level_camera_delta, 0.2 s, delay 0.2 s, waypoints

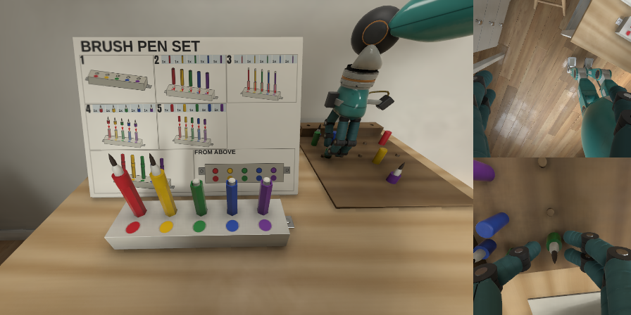R 241 240 371, -1 100 0, -8 0 -100, 26, tips 0 -22 145, 12 21 147, -12 21 147. L -410 -141 -46, 0 100 0, 91 -1 41, 126, tips 0 75 145, 12 -74 147, -12 -74 147. Base. Head -24 37. Camera 277, 0 60 80, 100 0 0

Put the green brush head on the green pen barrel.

R500505500501500500498t500502501i500497500m500497500 L501500500500501501500 B500500500 E501499
